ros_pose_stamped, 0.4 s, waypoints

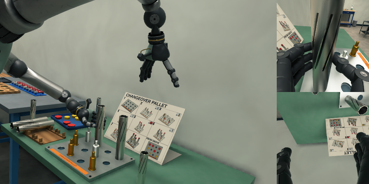R 563 -426 425, 35 0 -94, 1 100 0, 126, tips 0 -75 145, 23 74 147, 0 74 147, -23 74 147. L 574 -84 132, 0 -99 -16, -100 0 -1, 34, tips 0 26 144, 23 -26 146, 0 -26 146, -23 -26 146. Base. Camera -161 -928 524, 76 63 -18, 65 -75 12
right_pose: {position: {x: 0.5630, y: -0.4260, z: 0.4251}, orientation: {x: 0.003, y: 0.984, z: 0.002, w: 0.177}}
right_gripper: {position: 0.1261}
right_thumb: {thumb_x: 0.0000, thumb_y: -0.0753, thumb_z: 0.1451}
right_index: {index_x: 0.0230, index_y: 0.0737, index_z: 0.1467}
right_middle: {middle_x: 0.0000, middle_y: 0.0737, middle_z: 0.1467}
right_ring: {ring_x: -0.0230, ring_y: 0.0737, ring_z: 0.1467}
left_pose: {position: {x: 0.5743, y: -0.0835, z: 0.1320}, orientation: {x: 0.537, y: -0.541, z: 0.462, w: 0.454}}
left_gripper: {position: 0.0340}
left_thumb: {thumb_x: 0.0000, thumb_y: 0.0255, thumb_z: 0.1439}
left_index: {index_x: 0.0230, index_y: -0.0257, index_z: 0.1459}
left_middle: {middle_x: 0.0000, middle_y: -0.0262, middle_z: 0.1462}
left_ring: {ring_x: -0.0230, ring_y: -0.0263, ring_z: 0.1464}
base: {forward: 0.0000, left: 0.0000, turn_left: 0.000}

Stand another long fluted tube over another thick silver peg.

right_pose: {position: {x: 0.5627, y: -0.4259, z: 0.4251}, orientation: {x: 0.002, y: 0.985, z: 0.002, w: 0.173}}
right_index: {index_x: 0.0230, index_y: 0.0736, index_z: 0.1468}
right_middle: {middle_x: 0.0000, middle_y: 0.0736, middle_z: 0.1468}
left_pose: {position: {x: 0.5743, y: -0.0835, z: 0.1220}, orientation: {x: 0.537, y: -0.541, z: 0.461, w: 0.453}}
left_gripper: {position: 0.0197}
left_thumb: {thumb_x: 0.0000, thumb_y: -0.0023, thumb_z: 0.1320}
left_index: {index_x: 0.0230, index_y: -0.0094, index_z: 0.1412}
left_middle: {middle_x: 0.0000, middle_y: -0.0097, middle_z: 0.1414}
left_ring: {ring_x: -0.0230, ring_y: -0.0089, ring_z: 0.1414}
base: {forward: 0.0006, left: -0.0001, turn_left: 0.001}
